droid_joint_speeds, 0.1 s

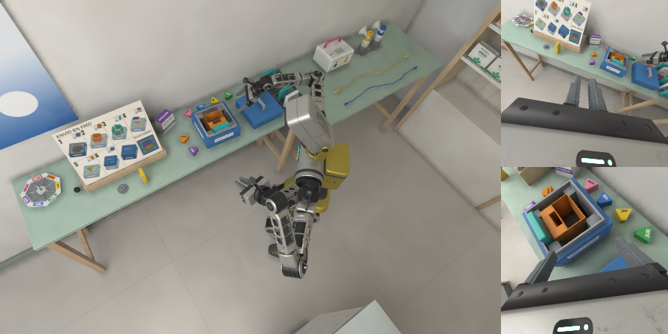R joints -8 86 10 118 -102 52 13, 466 -367 170, 65 19 -74, 28 -96 0, 109. L joints 87 87 -28 123 -65 80 14, 342 271 451, 70 -49 -53, -57 -82 0, 16. Torso joints 435. Base. Camera 288 787 1509, 2 -49 -87, -98 -19 8

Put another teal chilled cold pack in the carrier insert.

[-0.40, -0.61, 0.80, 0.07, -0.30, 0.53, -0.14, 0.01, 0.02, -0.03, 0.01, -0.02, -0.01, 0.04, 0.02, 0.86, -0.006, 0.000, 0.000, 0.00]
